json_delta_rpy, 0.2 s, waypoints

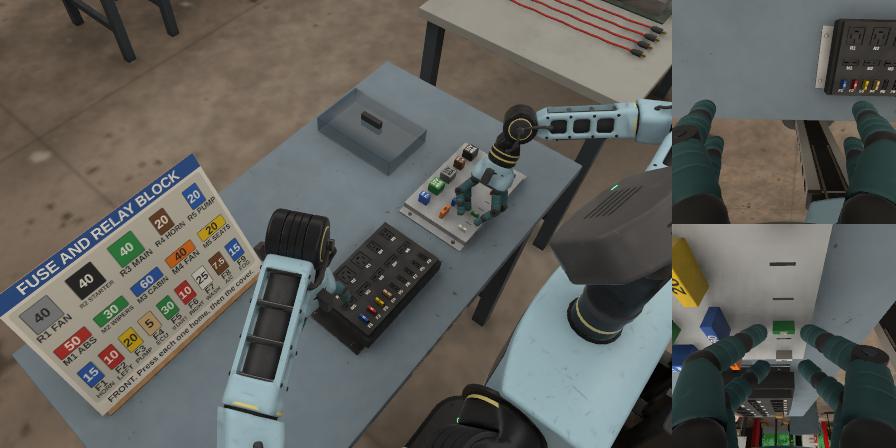R 349 -289 48, 0 45 -89, -100 1 0, 27, tips 19 -22 131, 19 22 131, -19 21 131, -19 -21 131. L 379 201 254, 0 0 -100, 0 -100 0, 112, tips 19 66 131, 19 -66 131, -19 -66 131, -19 66 131. Base. Camera 96 441 1026, 39 -42 -82, -75 -66 -2

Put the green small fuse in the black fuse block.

{"right": {"position": {"x": 0.1, "y": 0.5, "z": -2.4}, "rotation": {"roll": -0.3, "pitch": -0.1, "yaw": 0.0}, "thumb": {"thumb_x": 0.0, "thumb_y": 0.1, "thumb_z": 0.0}, "index": {"index_x": 0.0, "index_y": 0.1, "index_z": -0.1}, "middle": {"middle_x": 0.0, "middle_y": 0.3, "middle_z": 0.1}, "ring": {"ring_x": 0.0, "ring_y": -0.3, "ring_z": 0.1}}, "left": {"position": {"x": -0.2, "y": 0.0, "z": 0.0}}, "base": {"forward": 0.0, "left": 0.1, "turn_left": 0.0}}
